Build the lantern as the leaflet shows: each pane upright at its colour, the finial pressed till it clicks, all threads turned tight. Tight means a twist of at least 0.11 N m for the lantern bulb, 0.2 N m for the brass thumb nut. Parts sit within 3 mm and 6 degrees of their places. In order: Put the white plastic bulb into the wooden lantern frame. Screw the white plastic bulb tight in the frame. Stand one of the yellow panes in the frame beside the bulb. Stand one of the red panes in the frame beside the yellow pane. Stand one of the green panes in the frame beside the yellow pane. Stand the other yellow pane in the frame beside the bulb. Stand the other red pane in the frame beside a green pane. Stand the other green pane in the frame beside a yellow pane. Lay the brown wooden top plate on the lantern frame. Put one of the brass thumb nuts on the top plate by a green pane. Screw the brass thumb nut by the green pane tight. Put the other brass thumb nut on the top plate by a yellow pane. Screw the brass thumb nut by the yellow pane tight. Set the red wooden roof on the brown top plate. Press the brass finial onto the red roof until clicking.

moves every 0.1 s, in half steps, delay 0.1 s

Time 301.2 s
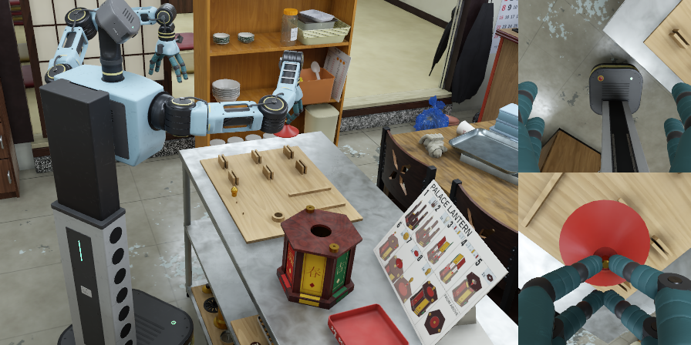C531 R533720707500600501410500543003t518491630i519511631m481505630r481493630e514684635 L420696741500600500587500451112t519566631i519434631m481434631r481566631e344652740

R518472349
R518486347
R516494344
R516498344
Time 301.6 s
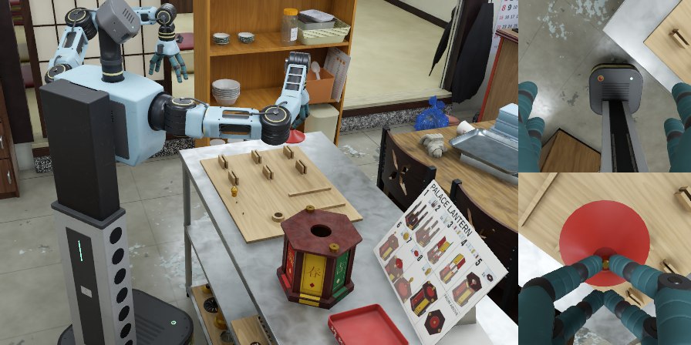C531 R537714683500600501410500543003t518491630i519511631m481505630r481493630e515682612 L420695741500600500587500451112t519566631i519434631m481434631r481566631e344652740

R516498344
R518498345
R518498345
R518498345e436484399
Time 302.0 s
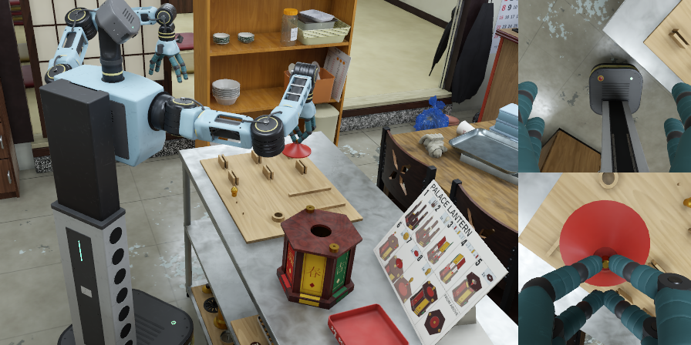C531 R540714657500600501410500543003t518491630i519511631m481505630r481493630e508679590 L420695741500600500587500451112t519566631i519434631m481434631r481566631e344652740

R516498344e431488409
R516498346e431496419
R518498347
R518498347e428484437
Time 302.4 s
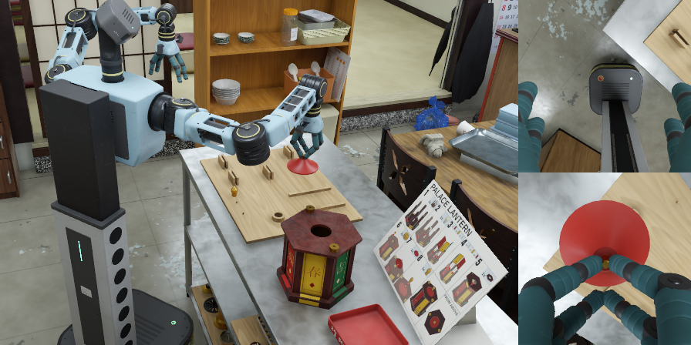C531 R543714632500600501410499543003t518491630i519511631m481505630r481493630e497677573 L420695741500600500587500451112t519566631i519434631m481434631r481566631e344653740

R518498347e434476449
R516498346e438478458
R518496347e445486466
R518496347e457494474
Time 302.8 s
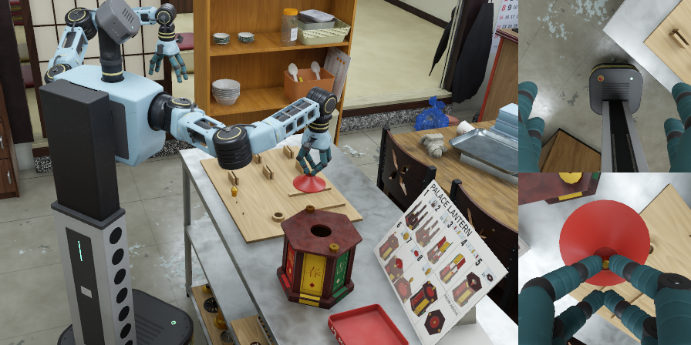C531 R547714606499600501410499543003t518491630i519511631m481505630r481493630e485674564 L420696741500600500587500451112t519566631i519434631m481434631r481566631e344652740

R518498347e465496481
R516498348e471500485
R515500356
R510512386
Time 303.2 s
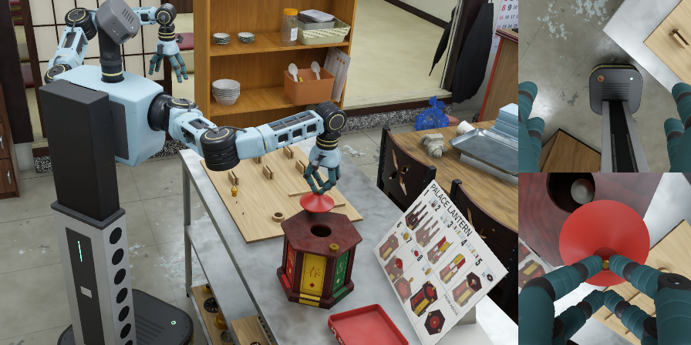C531 R550714581499600501410499543003t518491630i519511631m481505630r481493630e478673560 L420695741500600500587500451112t519566631i519434631m481434631r481566631e344653740

R507522424
R504520460
hold
R498502494498500498500
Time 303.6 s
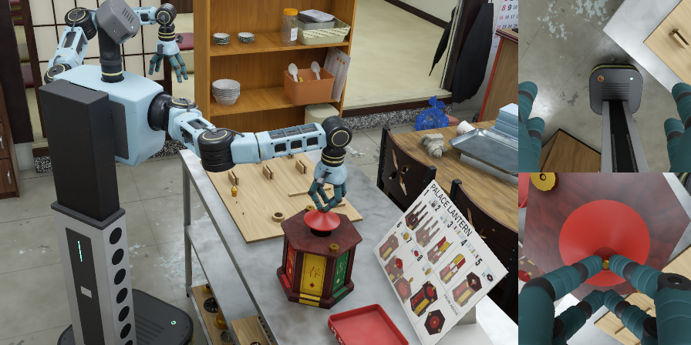C531 R552717566499600501410499543003t518491630i519511631m481505630r481493630e477674559 L420695741500600500587500451112t519566631i519434631m481434631r481566631e344652740

R496500498
hold
hold
R498510502
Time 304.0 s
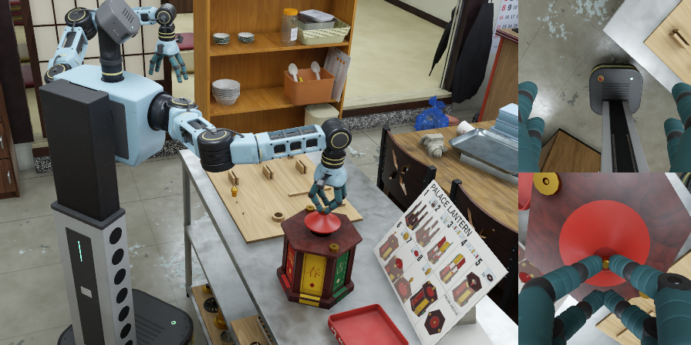C531 R552717565500600500410500543003t518491630i519511631m481505630r481493630e477674559 L420696741500600500587500451112t519566631i519434631m481434631r481566631e344652740

R496520502498500500500
R496528502
R496528500
R496526500
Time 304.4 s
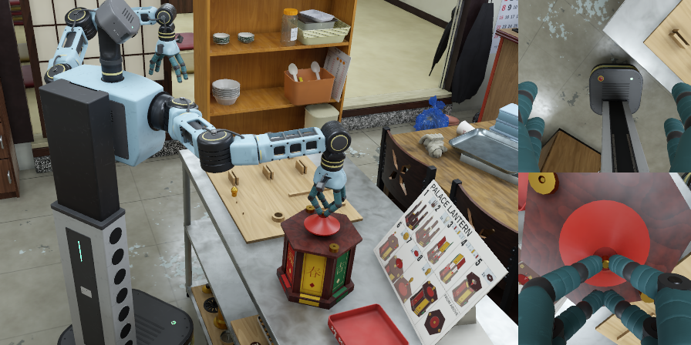C531 R552720565500600499410500543003t518491630i519511631m481505630r481493630e476674559 L420696741500600500587500451112t519566631i519434631m481434631r481566631e344652740

R498522500
hold
hold
R496500500
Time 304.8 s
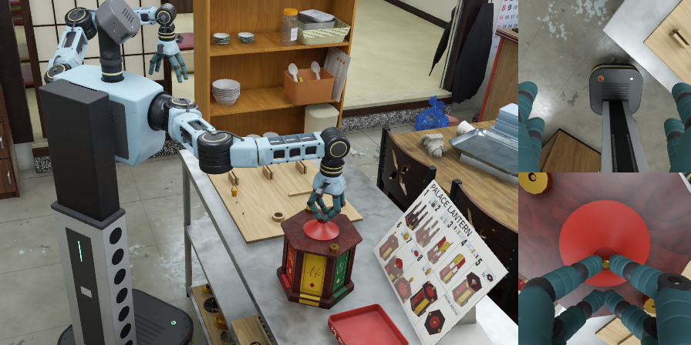C531 R552725565500600499410500543003t518491630i519511631m481505630r481493630e476675558 L420695741500600500587500451112t519566631i519434631m481434631r481566631e344652740

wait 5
R498500500
hold
hold
Rt500504498i500493497m500494497r500506497
Rt500501500i500501500m500500501r500499500
Rt500498500i500502500m500502500r500498500
Rt500496500i500504500m500504500r500496500
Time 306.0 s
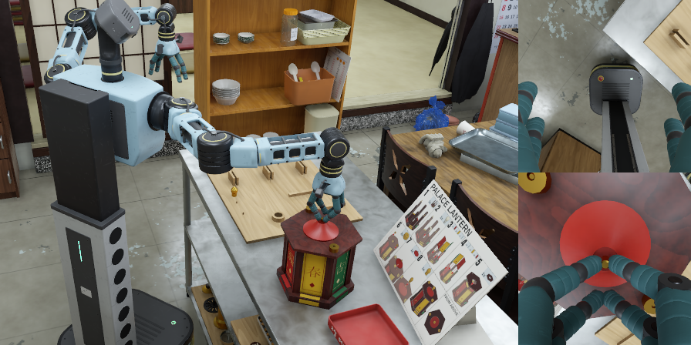C531 R552725566500600499410500543005t518491631i519511631m481506631r481492631e476675558 L420696741500600500587500451112t519566631i519434631m481434631r481566631e344652740

Rt500494500i500506500m500509499r500494500
Rt500494500i500506500m500509500r500494500
Rt500497500i500502500
hold
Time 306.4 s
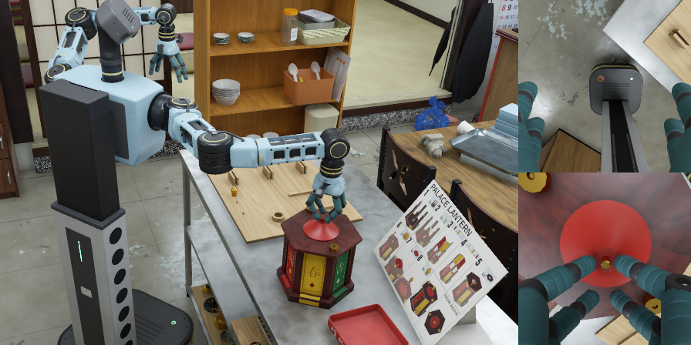C531 R552725566500600499410500543016t518485631i519517631m481513631r481486631e476675558 L420696741500600500587500451112t519566631i519434631m481434631r481566631e344652740

R496488500
R496470500502500498500
R485454517t500490500i500510500m500511500r500489500e496496498
R468448547502498498500e484496493
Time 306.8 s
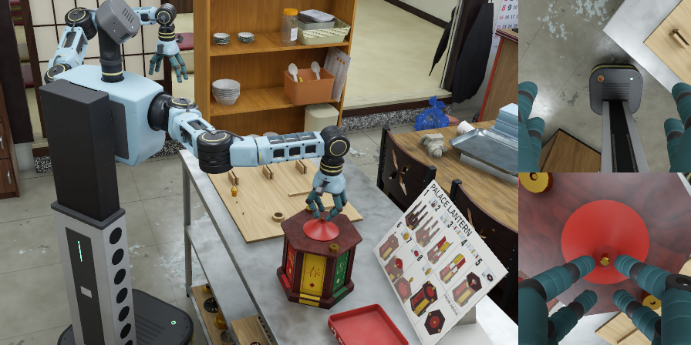C531 R552722566500600500410500543016t518484631i519516631m481516631r481485631e476675558 L420695741500600500587500451112t519566631i519434631m481434631r481566631e344652740

R447456580e474498489
R432472603500496500500i500504500e474500489
R425486619500494500500
R421496625502494502500
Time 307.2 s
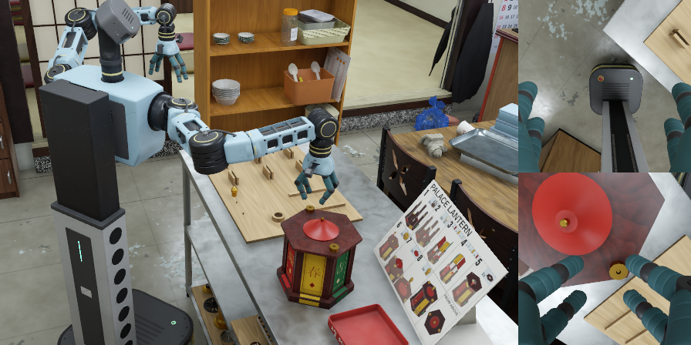C531 R544716579501600500409501542035t518474631i519526631m481526631r481474631e472674557 L420695741500600500587500451112t519566631i519434631m481434631r481566631e344652740

R421500627502494502500
R419500627502494502500e506506502
R419500627502494502500
R419500627502492502500
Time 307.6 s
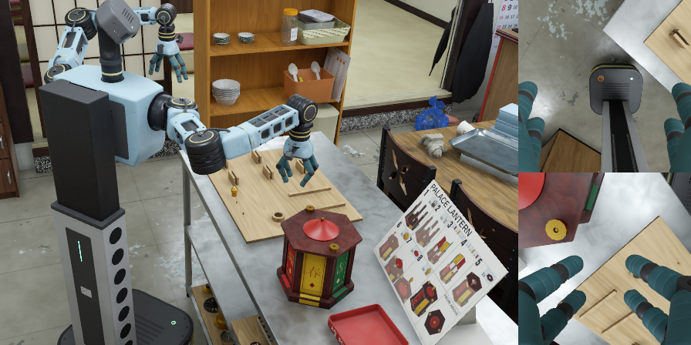C531 R532716600502600499408502538036t518474631i519526631m481526631r481474631e470674556 L420696741500600500587500451112t519566631i519434631m481434631r481566631e345652740

R419500627
R419500629504494502500e553502524
R419500629504494502500
R419500629502492502500
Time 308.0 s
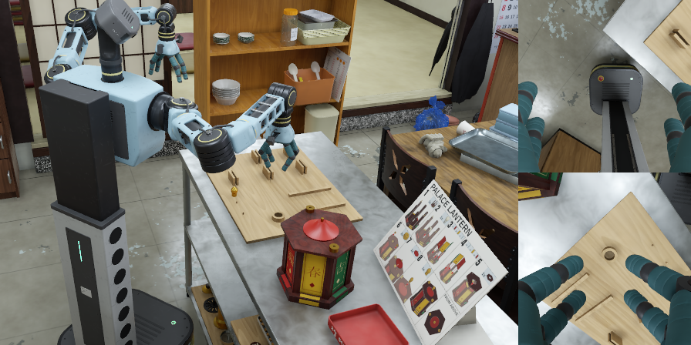C531 R519716622502600499406502535036t518474631i519526631m481526631r481474631e475674558 L420695741500600500587500451112t519566631i519434631m481434631r481566631e345652740

R421504627502494502500
R419512627502494502500
R421524625502494502500
R421538623502494502500
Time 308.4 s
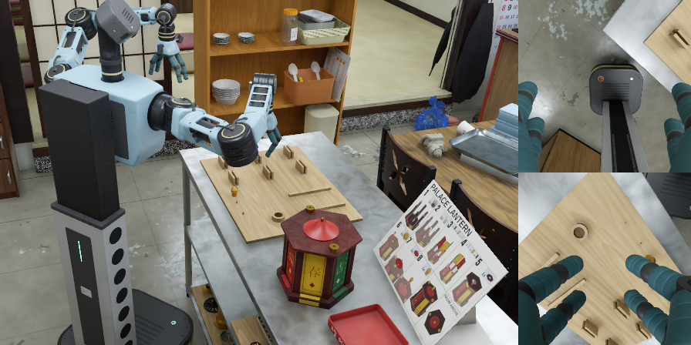C531 R507717643502600499405502532036t518474631i519526631m481526631r481474631e490674567 L420696741500600500587500451112t519566631i519434631m481434631r481566631e345652740

R426554615504494502500
R432568605504494502500
R441582590
R449594576502496502500
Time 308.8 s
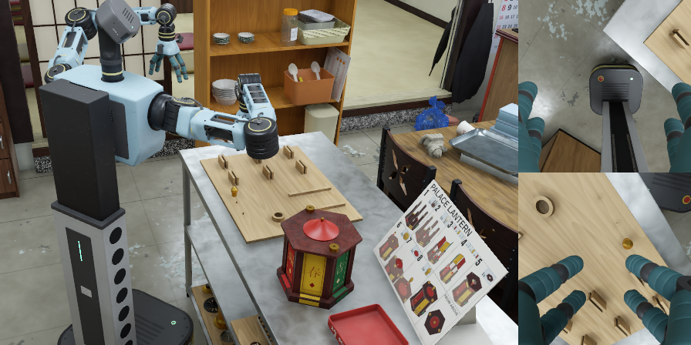C531 R496726662501600500404501529036t518474631i519526631m481526631r481474631e505677584 L420696741500600500587500451112t519566631i519434631m481434631r481566631e345652740

R458604560
R466612547
R475616533502498500500
R481620523
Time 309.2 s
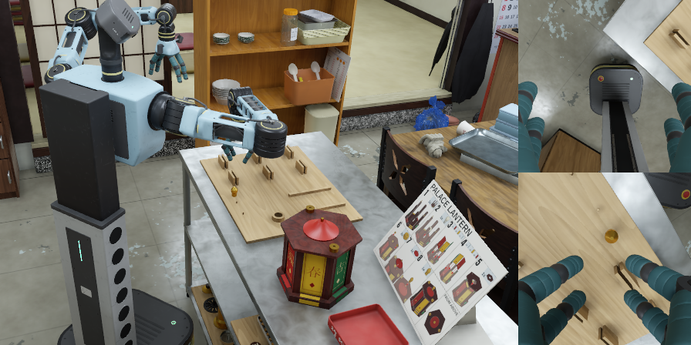C531 R489743672500600499404501527036t518474631i519526631m481526631r481474631e512684598 L420696741500600500587500451112t519566631i519434631m481434631r481566631e344652740

R487610514
R492592506e503524520
R494566502
R496536500
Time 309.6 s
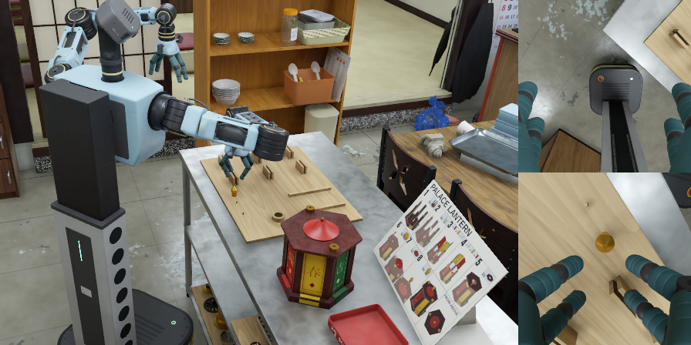C531 R488761674500600500404500527036t518474631i519526631m481526631r481474631e513691603 L420696741500600500587500451112t519566631i519434631m481434631r481566631e344652740

hold
hold
hold
hold
R498520498
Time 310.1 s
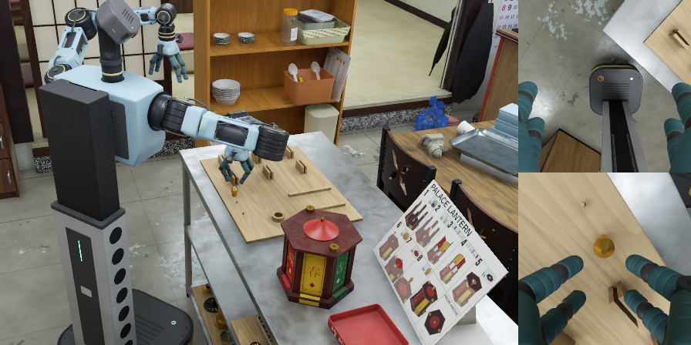C531 R488764674500600500404500527036t518474631i519526631m481526631r481474631e513691604 L420695741500600500587500451112t519566631i519434631m481434631r481566631e344652740

R498540498
R498554498
R500552498
R498536498
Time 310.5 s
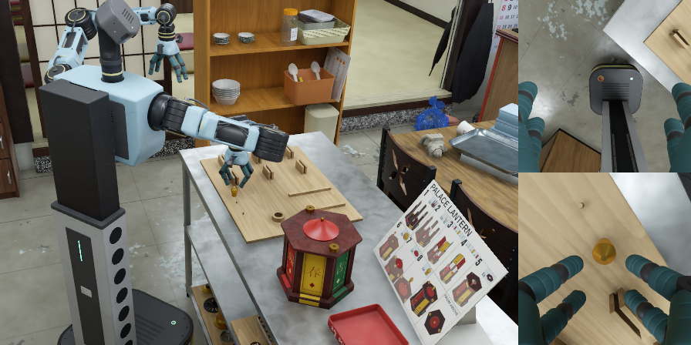C531 R488769674500600500404500527036t518474631i519526631m481526631r481474631e513693605 L420695741500600500587500451112t519566631i519434631m481434631r481566631e344652740

hold
hold
Rt500504500i500496500m500495500r500504500
hold
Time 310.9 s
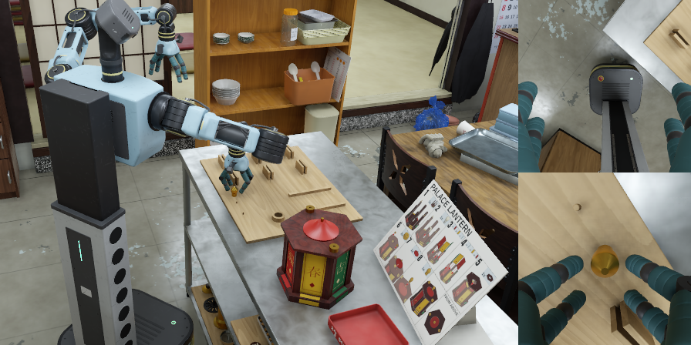C531 R488774674500600500404500527036t518474631i519526631m481526631r481474631e513695606 L420695741500600500587500451112t519566631i519434631m481434631r481566631e344652740

Rt500504500i500496500m500495500r500504500
Rt500504500i500496500m500495500r500504500
Rt500504500i500496500m500495500r500504500
Rt500504500i500496500m500495500r500504500
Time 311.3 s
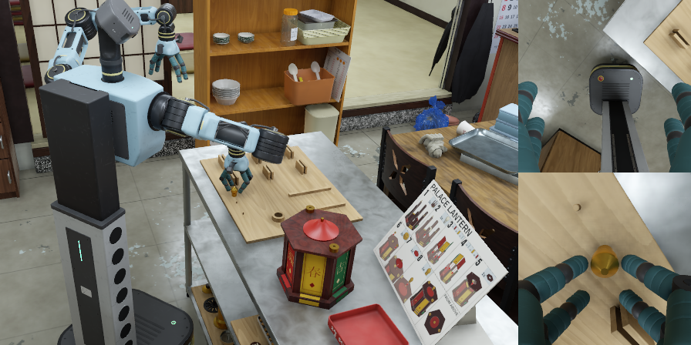C531 R488774674500600500404500527027t518479631i519522631m481521631r481478631e513695606 L420696741500600500587500451112t519566631i519434631m481434631r481566631e344652740

Rt500504500i500496500m500495500r500504500
Rt500504500i500496500m500495500r500504500
Rt500499500i500501500m500495500r500504500
Rm500495500r500504500
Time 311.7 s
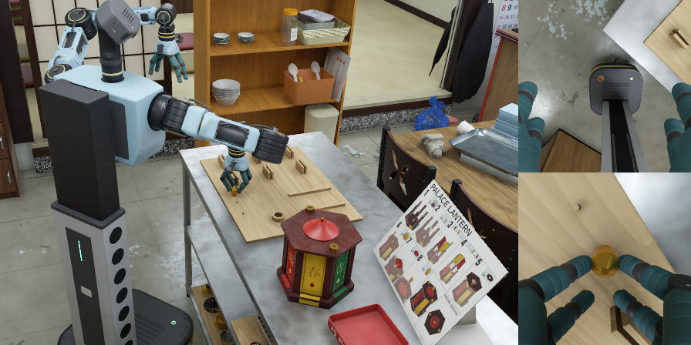C531 R488774674500600500404500527020t518482631i519519631m481515631r481483631e513695606 L420695741500600500587500451112t519566631i519434631m481434631r481566631e344652740

Rm500495500r500504500
Rm500495500r500504500
Rm500495500r500501500
Rm500495500r500498500
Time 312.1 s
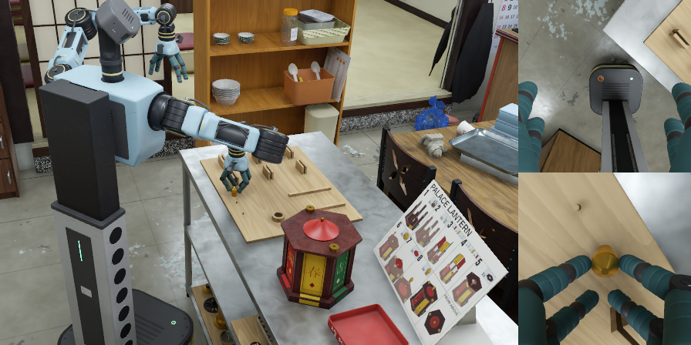C531 R488774674500600500404500527023t518481631i519520631m481510631r481487631e513695606 L420696741500600500587500451112t519566631i519434631m481434631r481566631e344652740

Rt500503499i500495499m500495498r500504499
Rt500511496i500483494m500485492r500516493
Rt500504500i500496500m500498500r500504500
Rt500498501i500502501r500502502
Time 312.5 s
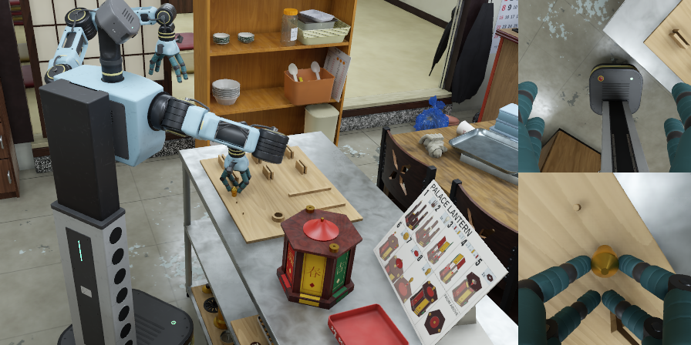C531 R488774674500600500404500527019t518483630i519518631m481503630r481490630e513695606 L420695741500600500587500451112t519566631i519434631m481434631r481566631e344652740

hold
Ri500501500r500504500
Rt500503499i500495498m500496498r500504498
Rt500511496i500483494m500484492r500516492
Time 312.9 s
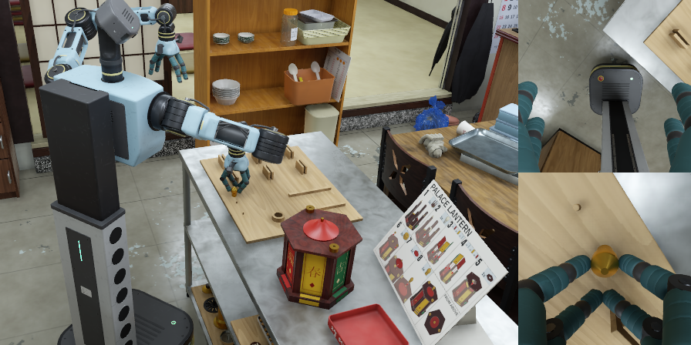C531 R488774674500600500404500527023t518481631i519520631m481505631r481491632e513695606 L420695741500600500587500451112t519566631i519434631m481434631r481566631e344652740

Rt500519492i500472487m500474483r500526484
Rt500521491i500469484m500471480r500529481
Rt500520491r500529481
hold
